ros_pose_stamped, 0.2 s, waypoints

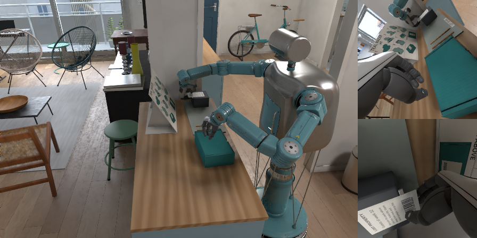R 519 -480 947, -58 -65 -49, 65 1 -76, 28, tips 15 25 124, 21 68 126, 4 69 125. L 508 163 1028, 11 -6 -99, -27 96 -9, 13, tips 15 -33 125, 21 -61 125, 4 -61 126. Base. Camera 738 1210 1737, -7 -86 -50, -100 9 -2
right_pose: {position: {x: 0.5192, y: -0.4802, z: 0.9470}, orientation: {x: -0.496, y: -0.708, z: 0.500, w: 0.057}}
right_gripper: {position: 0.0284}
right_thumb: {thumb_x: 0.0153, thumb_y: 0.0254, thumb_z: 0.1245}
right_index: {index_x: 0.0212, index_y: 0.0684, index_z: 0.1255}
right_middle: {middle_x: 0.0041, middle_y: 0.0692, middle_z: 0.1251}
left_pose: {position: {x: 0.5076, y: 0.1633, z: 1.0276}, orientation: {x: -0.141, y: 0.988, z: -0.039, w: 0.049}}
left_gripper: {position: 0.0135}
left_thumb: {thumb_x: 0.0149, thumb_y: -0.0327, thumb_z: 0.1246}
left_index: {index_x: 0.0209, index_y: -0.0611, index_z: 0.1251}
left_middle: {middle_x: 0.0040, middle_y: -0.0613, middle_z: 0.1255}
base: {forward: 0.0000, left: 0.0000, turn_left: 0.000}

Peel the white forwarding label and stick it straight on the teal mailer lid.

right_pose: {position: {x: 0.5194, y: -0.4801, z: 0.9472}, orientation: {x: -0.495, y: -0.709, z: 0.499, w: 0.056}}
right_gripper: {position: 0.0185}
right_thumb: {thumb_x: 0.0153, thumb_y: 0.0299, thumb_z: 0.1245}
right_index: {index_x: 0.0212, index_y: 0.0624, index_z: 0.1255}
right_middle: {middle_x: 0.0041, middle_y: 0.0646, middle_z: 0.1251}
left_pose: {position: {x: 0.5075, y: 0.1635, z: 1.0274}, orientation: {x: -0.141, y: 0.988, z: -0.039, w: 0.049}}
left_thumb: {thumb_x: 0.0146, thumb_y: -0.0318, thumb_z: 0.1248}
left_index: {index_x: 0.0208, index_y: -0.0609, index_z: 0.1259}
left_middle: {middle_x: 0.0041, middle_y: -0.0613, middle_z: 0.1257}
base: {forward: -0.0001, left: 0.0001, turn_left: 0.000}
